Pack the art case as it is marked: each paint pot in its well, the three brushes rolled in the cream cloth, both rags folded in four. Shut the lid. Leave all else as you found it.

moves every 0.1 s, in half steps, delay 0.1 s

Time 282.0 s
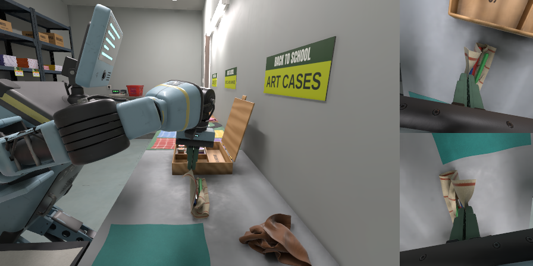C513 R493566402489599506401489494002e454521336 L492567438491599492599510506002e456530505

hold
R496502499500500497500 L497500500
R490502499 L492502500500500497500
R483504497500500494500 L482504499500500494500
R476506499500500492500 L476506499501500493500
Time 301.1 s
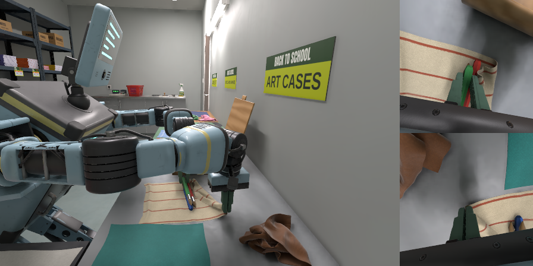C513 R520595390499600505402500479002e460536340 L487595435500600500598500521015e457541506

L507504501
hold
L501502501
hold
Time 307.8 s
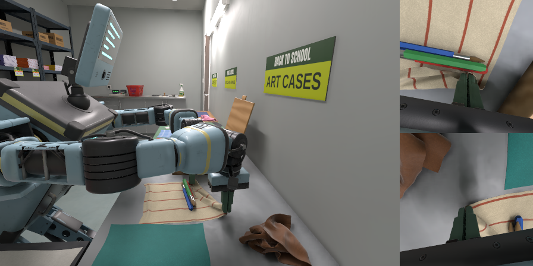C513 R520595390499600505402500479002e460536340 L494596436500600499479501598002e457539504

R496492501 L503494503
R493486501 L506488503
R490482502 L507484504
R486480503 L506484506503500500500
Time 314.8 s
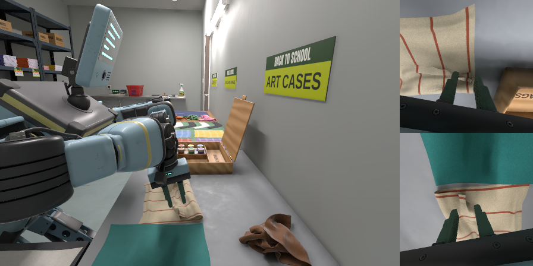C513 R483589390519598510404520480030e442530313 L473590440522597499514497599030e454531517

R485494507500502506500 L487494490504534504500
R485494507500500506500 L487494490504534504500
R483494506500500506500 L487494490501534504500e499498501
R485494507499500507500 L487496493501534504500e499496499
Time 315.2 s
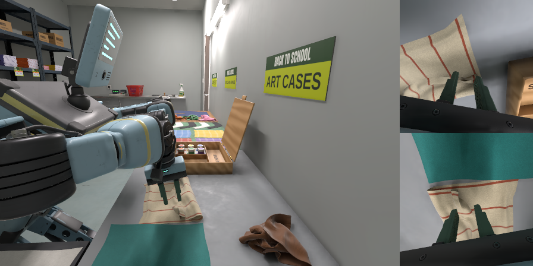C513 R479588391515598510403516481030e443529314 L471589438519598496540496592030e454531516

R485494507 L487494493501534504500
R483496506499500504500 L487494490503534506500
R483496506499500507500 L487494490504534504500
R485494507499500507500 L487494490503534503500
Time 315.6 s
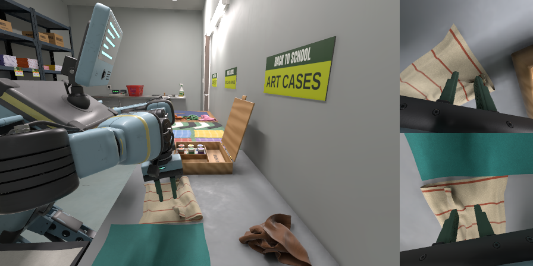C513 R475587393511599509403512481030e443528315 L468587436514599493563497578030e454531516

R485494507500500506500 L487496493501532504500
R482494507500500506500 L486496492503532506500
R483494506500500506500 L486494492504534504500
R485494507500500506500 L486492492503534503500
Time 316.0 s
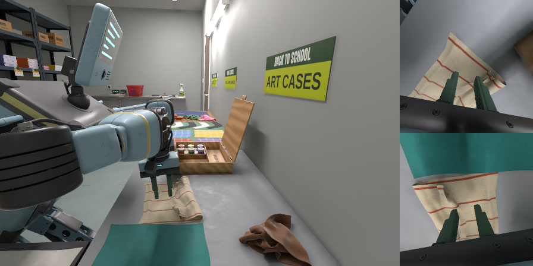C513 R472585394506599508402507481030e444527316 L465586434509599492581497559030e454532515

R485494507499500507500 L487494493501534504500e501496493
R485494507499500507500 L487494493503534506500
R485494507500500506500 L489494492503534503500
R486496506 L489496492503528503500
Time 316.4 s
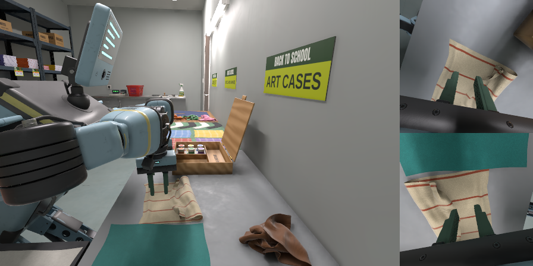C513 R468584396501600507402503481030e445527318 L462585432504600492593499536030e455532513

R489498503500500503500 L490496496503520503500
R493498501 L496498499500512503500
L499500499499506501500
R500500503499500501500 L500500500
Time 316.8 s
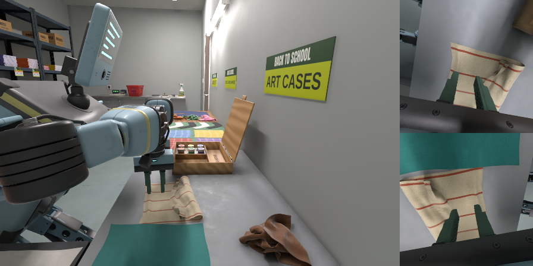C513 R466583396499600508402501481030e445526318 L460584431501600493598500520030e455532511

hold
R500500500
R499504499 L499504499
R493512499 L494510497
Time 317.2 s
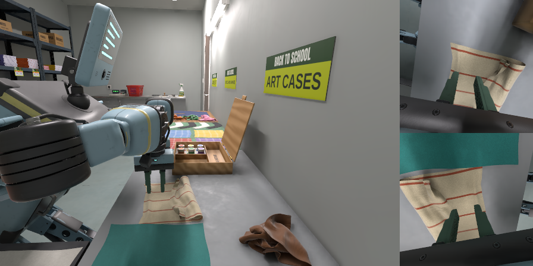C513 R466583397499600507402500481030e446526319 L460584431501600493598500519030e455532512

R487524499500502500500e497504494 L490522496
R482536496e497508494 L486534495
R482540496 L484540493501502499500
R486540497 L489540494e503510491
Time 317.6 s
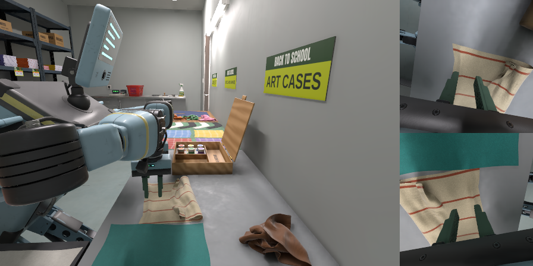C513 R463588396499600507402500482030e445527318 L458588430501600493598500519030e456535511

R490536499 L491536497
R494530500 L496530499
R500524500 L499524499
R500516500 L500516500
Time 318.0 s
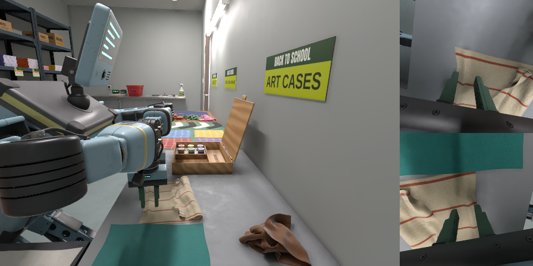C513 R461596396499600507402500482030e446531317 L456596429502600493598500518030e456538510

R500508500 L501508501
hold
hold
L500500500
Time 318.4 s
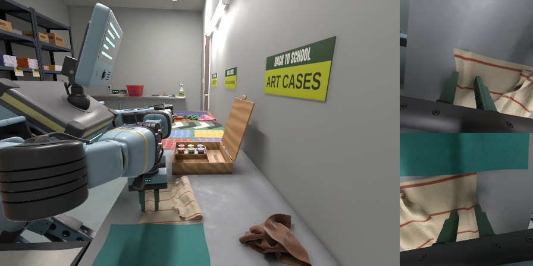C513 R461598396499600507402500482030e446532317 L456599429502600493598500518030e456539510

hold
R500502500 L500502500
R500504500 L500504500
R500506500 L500506500
R500506500 L499506499
R500504500500502500493 L499504499500500500493
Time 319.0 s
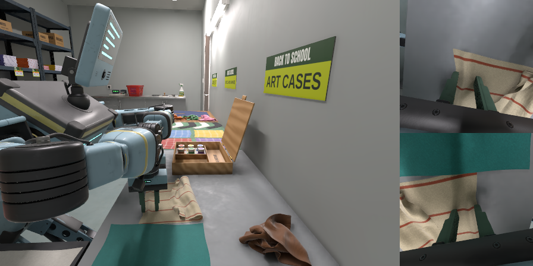C513 R461599396499600507402500482030e446533317 L456599429502600493598500518030e456540510

R500504500
R501504501500500500500
R501506501 L503506500
R500506500500500500493 L503506500500500500493
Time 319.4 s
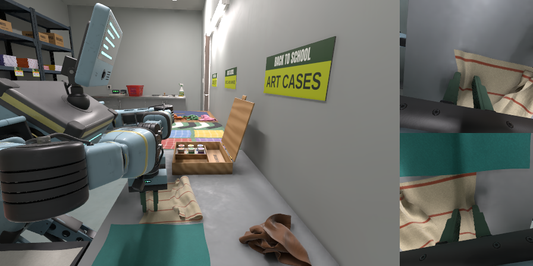C513 R461599396499600507402500483023e446533317 L456599429502600493598500518023e456540510

L500506500
hold
hold
R500506500500500500492 L500504500500500500492
R500506500500500500492 L500506500500500500492
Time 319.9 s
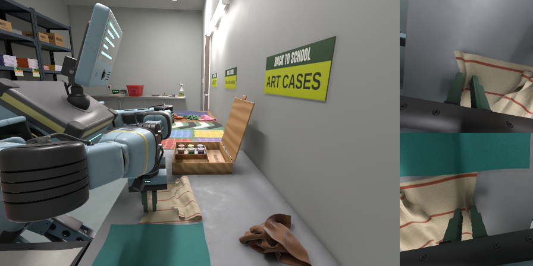C513 R461599396499600507401500483010e446533317 L456599429501600493598500518009e457540510

R501506499500498500495 L501506501500500500495
hold
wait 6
R503502500 L503502500
R506496500 L504496501
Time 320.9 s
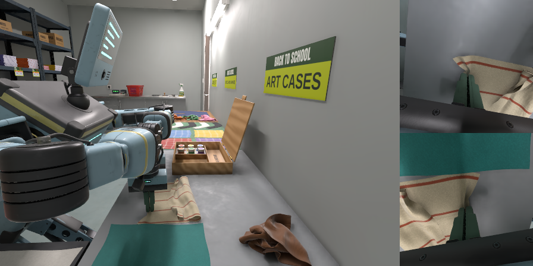C513 R461599396499600507402500482002e446533317 L456600429501600493598500518002e456540510

R508484500501500499500 L506484500
R511472500501500496500 L508472500500498497500
R513462501501500496500 L510464501500498494500
R516458501501500496500 L514460503501500493500
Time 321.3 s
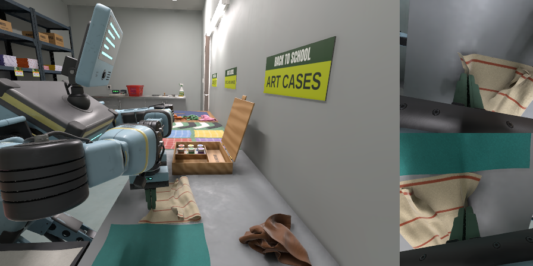C513 R463596396500600507402501482002e446532317 L457596429502600493598499519002e456538510

R518458501500500494500 L518458504
R520458503 L521458504503500497500
R526460505 L524460504
R528464505e503480511 L526464505500500500500
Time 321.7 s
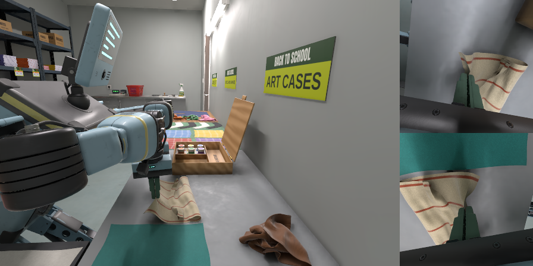C513 R466587397503600508402505482002e445528318 L461587430506600494598495519002e456533510

R531466505e503480511 L531466505499500501500
R533470507500498503500 L533470507499500504500
R535472507500500506500 L535474507499500504500
R538478507500500506500 L538476507500500506500
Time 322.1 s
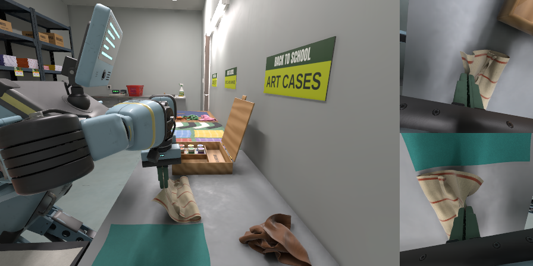C513 R473579398502600508402504481002e446524321 L467579431505600494598497519002e455531511

R541482507499500504500 L541480507500500506500e499490496
R541486507497500506500 L541486507497500506500
R544490507499500504500 L543490508499500504500
R545496508499500504500 L544496509500500506500
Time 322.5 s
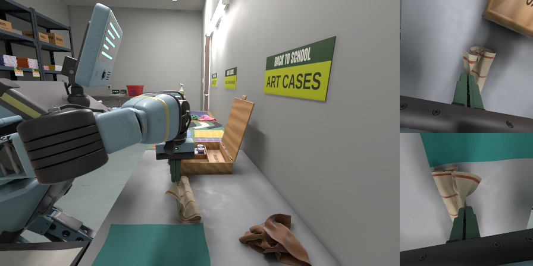C513 R482575400497600507402499481002e450523326 L476575433500600493598501519002e455529510

R545500508499500504500 L545500508499500507500
R544504507499500507500e517500534 L545504508499500507500
R544508507499500507500 L543508508499500507500
R543510508499500507500 L541510507499500507500
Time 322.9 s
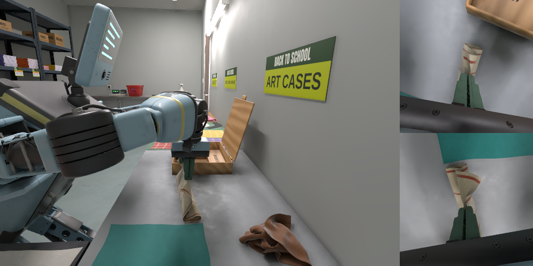C513 R492575401493600506402494481002e454524333 L486575435495600492598507519002e456531507

R538516507497500509500 L538514507499500507500
R534522505497500509500 L535520507499500507500
R531526505499500507500 L533526507499500507500
R530528504499500507500 L530528507499498507500
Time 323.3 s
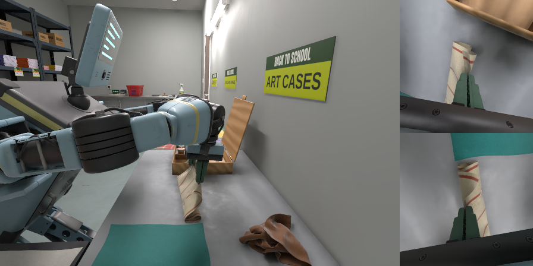C513 R500578403486599505403487481002e458527341 L495578436489599491597513518002e457535503

R527530504499500507500 L526530505499498507500e504512482
R521532504499500507500 L520532503499500507500
R517532503497500506500 L517532503499500507500
R514534500499500504500e510512524 L514534503499500507500
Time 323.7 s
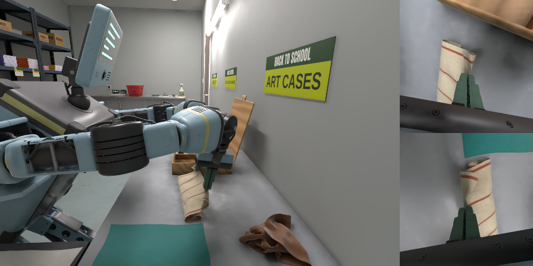C513 R506584404480598504404481481002e461532348 L501585438483598490596518519002e458538499

R510534501499500504500 L510532501
R506532500 L506530500499500501500
R500530500 L501530501
R500526500500500500500 L499526501
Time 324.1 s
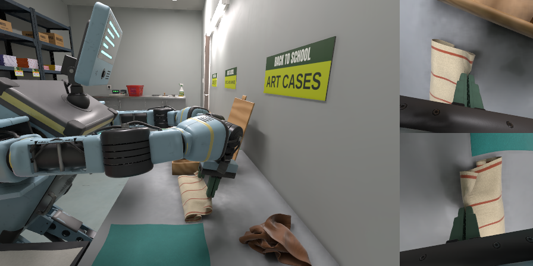C513 R508592405477597503404478482002e463535352 L503592438480597489596522519002e458542497

R497524500 L496524499
R496522499 L496524499
R497516497 L497516500
R499512499 L499510501
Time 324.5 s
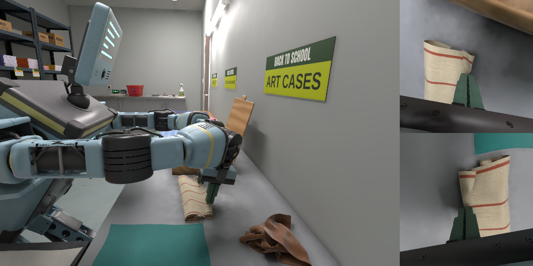C513 R508597404477597503404478482002e463538351 L502598438480597489596522519002e458545498

L499506501
hold
hold
R500500500
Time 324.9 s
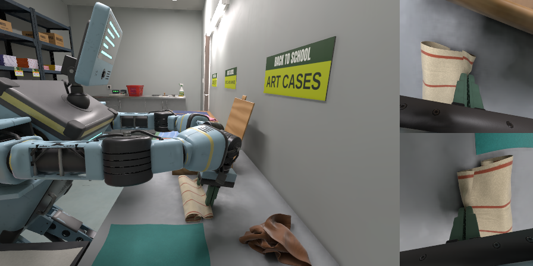C513 R508599404477597503404478482002e463539351 L502599438480597489596522519002e458546498

R500500500500500500514 L501500501501500501514
hold
hold
hold
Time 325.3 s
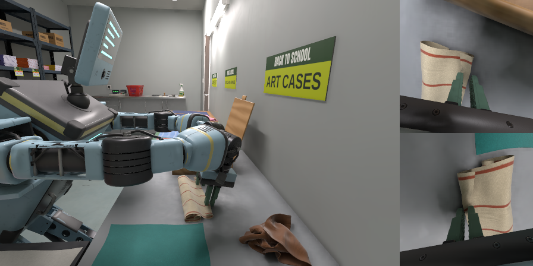C513 R508599404477597503404478482016e463539351 L502599438479597489596523519016e458546497

hold
hold
L500498500
R501498501
hold
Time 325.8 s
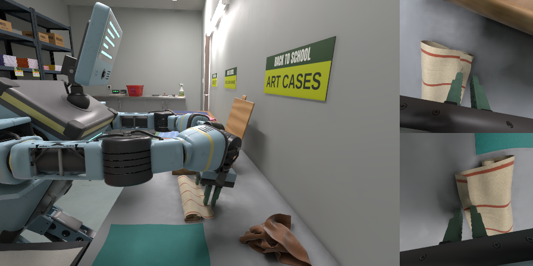C513 R508599404477597503404478482016e463539351 L502599438479597489596523519016e458546497

L501500499
R500500500499500501500 L501498499
hold
R499498501
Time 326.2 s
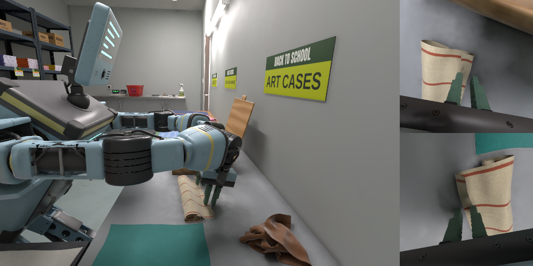C513 R508598404476597503404477482016e463539352 L502599438479597489596523519016e458546497

hold
hold
R503500500 L503498500
R506498500 L506498500
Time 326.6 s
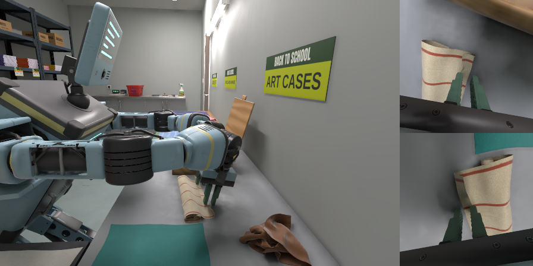C513 R508598405476597502404477482016e463539352 L502598438479597489596523519016e458546497

R511498503500500497500 L510498501499502499500
R516498504501500496500 L516498504500502497500
R517494503501500496500 L518494504501500496500
R516488501500500494500 L516488501501500493500
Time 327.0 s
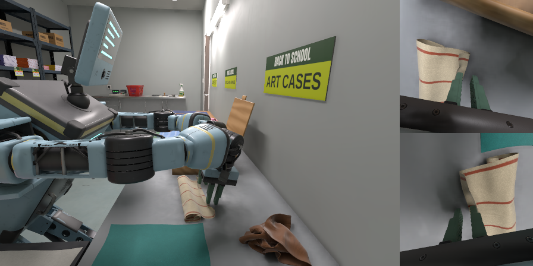C513 R510598405478598503404479482016e463539353 L505598438480597490596521518016e458546496

R513476501501500493500 L510478501501500493500
R508466497503500491524 L504468499503500491538
R503458480501500490500 L493466490501500490500
R500452460501500490500 L481470482501500490500
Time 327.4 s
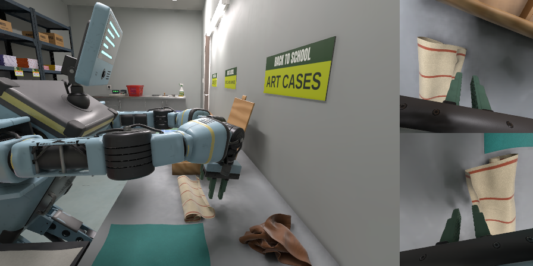C513 R513592405484599504403485481030e463536353 L507592438486599491597515518025e458543495

R499450446501500490500e480464446 L471474475503500491500e497476511
R499448435500500492500e477462447 L464478468503500491500
R498448431500500492500 L463478466503500491500
R499448432501500493500 L463476466503500491500
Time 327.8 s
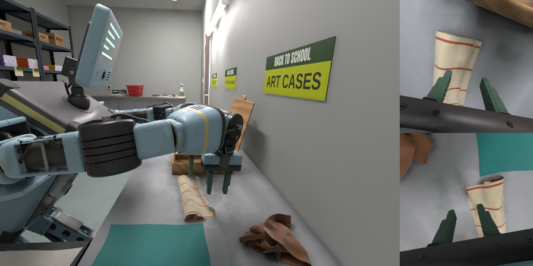C513 R513580392491600504402492482040e459529342 L500587432493600493598508518054e458538498

R498450434501500493500 L463480466504500493500
R498452436500500492500 L466482469503500494500
R499460449 L474484475501500496500
R498474467500500497500 L483488483501500496500
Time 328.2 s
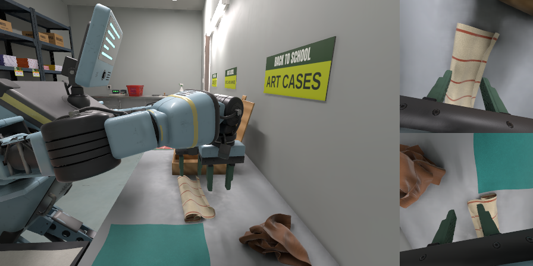C513 R512570378497600505402499481040e453525330 L492582425499600495598502518054e457534496

R501488484500500497500e490486490 L490496493
Re493490496
R500500500 L500500500
hold
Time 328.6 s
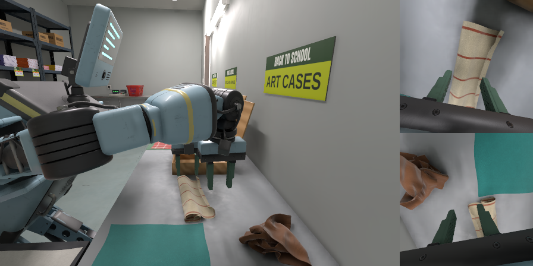C513 R513567375499600505402500481040e451523327 L491581423500600495598500519054e457533495

hold
hold
L499508496
R500500500 L497516492503500500500
L496526484506498500500
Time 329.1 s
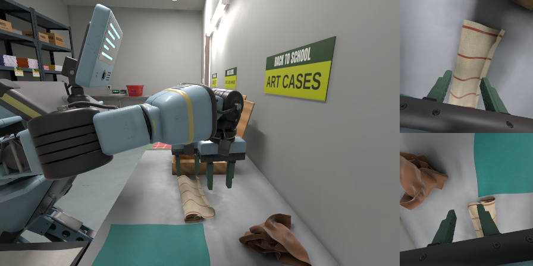C513 R512567375499600505402500481040e451523328 L490582423500600496598501519054e457534495

L494534480506498500500e501510473
L496536484504498501500e500508480
L498530490
L499528496
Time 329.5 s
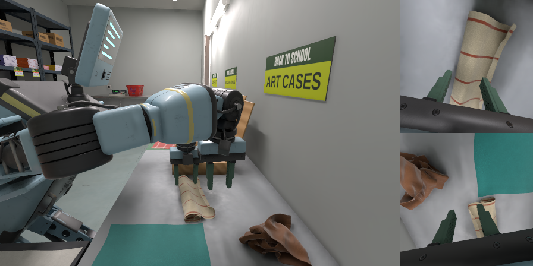C513 R512567375499600505402500481040e451523327 L489589419500600499598500520054e457535490

L499524499501500499500
L500524500
L500522500
L500522500
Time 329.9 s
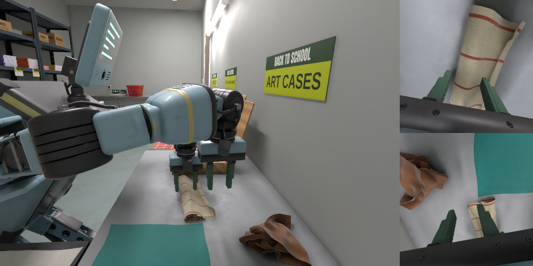C513 R512567375499600505402500481040e451523327 L489595419500600500598500520054e458538489

L500522500
L500518500
L500510500
L500504500
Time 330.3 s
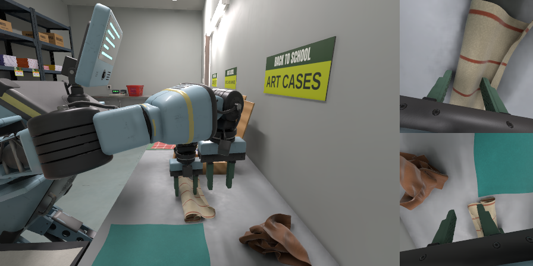C513 R512567375499600505402500481040e451523327 L489599419500600500598500520054e458541489

hold
hold
L500500500500500500497
hold
L500500500500500500497
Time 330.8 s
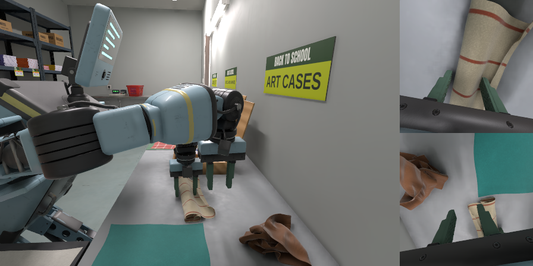C513 R512567375499600505402500481040e451523327 L489599419500600500598500520051e458541489

hold
L501500499499500501497
hold
L500500500500500500497
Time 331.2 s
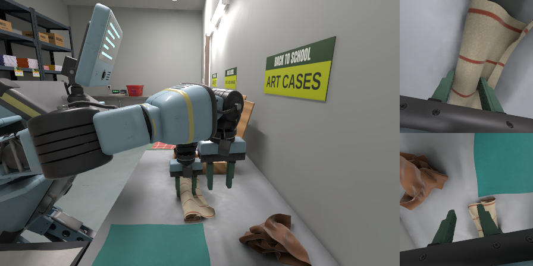C513 R512567375499600505402500481040e451523327 L489599419500600499598500520045e458542489

hold
L500500500500500500497
hold
L500500500500500500497
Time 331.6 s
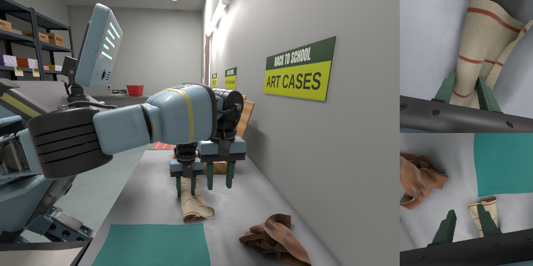C513 R512567375499600505402500481040e451523327 L489599419500600500598500520039e458542489

hold
L500500500500500500497
hold
L500500500500500500497
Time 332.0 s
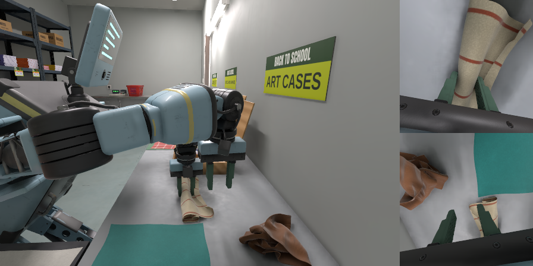C513 R512567375499600505402500481040e451523327 L489599419500600500598500520033e458542489

hold
L500500500500500500497
hold
L500502500500500500497
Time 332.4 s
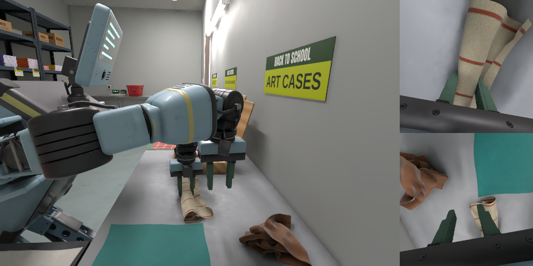C513 R512567375499600505402500481040e451523327 L489599419500600500598500520029e458541489

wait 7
L501502501
hold
hold
hold
